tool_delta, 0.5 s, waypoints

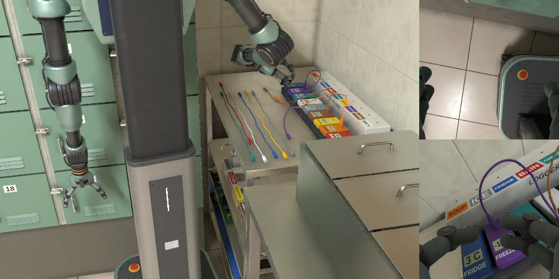R 325 641 1668, 92 38 3, -11 36 -93, 21, tips 0 -20 129, 12 19 131, -12 19 130. L -523 1033 1379, -8 99 13, 95 3 30, 126, tips 0 75 145, 12 -74 147, -12 -74 147. Base. Camera 1641, -1 49 87, 100 3 0

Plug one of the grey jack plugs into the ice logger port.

R479519418454472595501t500500500i500500500m500500500 L500500500500500500500 B500500500
